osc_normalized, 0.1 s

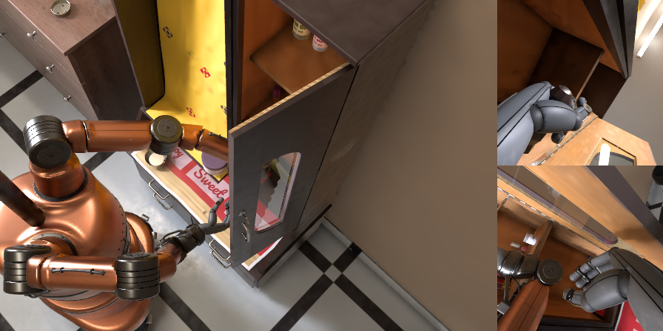R 512 58 914, 28 96 8, 86 -21 -46, 13, tips 12 27 104, 18 52 105, 3 52 105, -11 53 103. L 606 185 1116, -28 -43 86, -50 -70 -51, 0, tips 27 -55 87, 19 -33 58, 5 -31 58, -6 -23 62. Camera 537 -463 2425, 3 39 -92, 100 -1 3

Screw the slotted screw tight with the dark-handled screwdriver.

[0.000, 0.000, 0.000, 0.000, 0.000, 0.000, 0.68, 0.000, 0.000, 0.000, 0.000, 0.000, 0.000, 0.000, 0.000, 0.000, 0.000, 0.000, 0.000, 0.000, 0.000, 0.000, 0.000, 0.000, 0.000, 1.00, 0.000, 0.000, 0.000, 0.000, 0.000, 0.000, 0.000, 0.000, 0.000, 0.000, 0.000, 0.000]
